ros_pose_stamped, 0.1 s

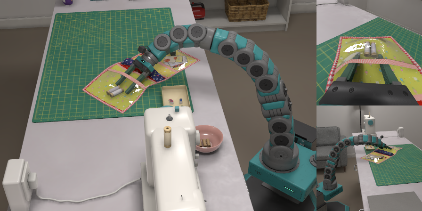R 516 -505 921, 84 -19 -51, -19 -98 6, 55. Camera 1549 587 1975, -59 -52 -61, -65 76 -2
pose: {position: {x: 0.5162, y: -0.5052, z: 0.9207}, orientation: {x: 0.867, y: -0.068, z: 0.488, w: 0.070}}
gripper: {position: 0.0550}

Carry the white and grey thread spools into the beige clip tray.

pose: {position: {x: 0.5208, y: -0.5068, z: 0.9188}, orientation: {x: 0.868, y: -0.003, z: 0.495, w: 0.035}}
gripper: {position: 0.0580}
